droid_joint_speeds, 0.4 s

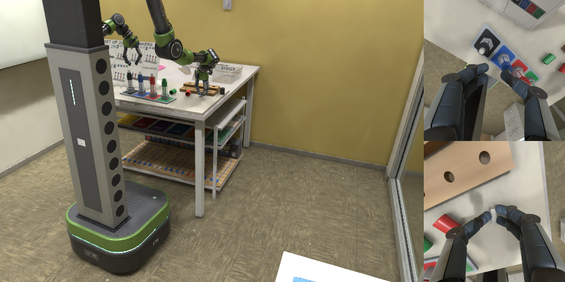R joints 10 13 67 40 -80 85, 543 -230 794, 1 -1 -100, -22 -98 0, 6, tips 0 -13 146, 12 10 147, -12 10 147. L joints -2 -14 125 31 -84 131, 400 150 961, 0 0 -100, 57 -82 0, 20, tips 0 20 146, 12 -18 147, -12 -18 147. Torso joints 731. Base. Camera -1124 -1146 1437, 80 40 -45, 46 -89 2

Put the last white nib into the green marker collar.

[-0.11, -0.60, 0.82, 0.09, 0.35, -0.23, 1.00, 0.000, 0.000, 0.000, 0.000, 0.000, 0.000, 0.000, 0.000, 0.000, 0.00, 0.00, 0.00, 0.00, 0.00, 0.00, 0.83, 0.000, 0.000, 0.000, 0.000, 0.000, 0.000, 0.000, 0.000, 0.000, 0.000, 0.000, 0.000, 0.000]
